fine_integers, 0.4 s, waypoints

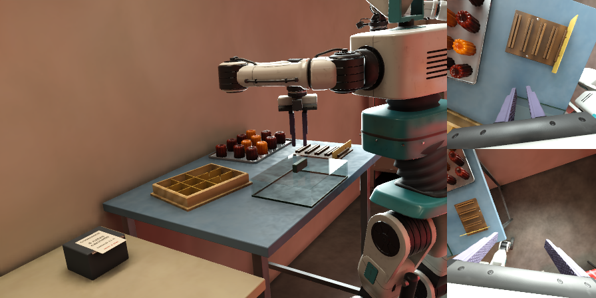R 447 -288 256, 0 0 -100, 0 -100 0, 128. L 386 152 85, 0 1 -100, -63 -78 -1, 26. Base. Camera -806 1012 508, 87 -41 -28, -45 -89 -10
44705,-28778,25644,31414,-12,-5,12800,38559,15170,8505,-29541,10481,10,2631,0,0,0

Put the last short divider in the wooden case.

44690,-28791,25613,31426,-17,-5,12800,37449,-987,8244,-26951,16065,-16,2631,-17,7,2
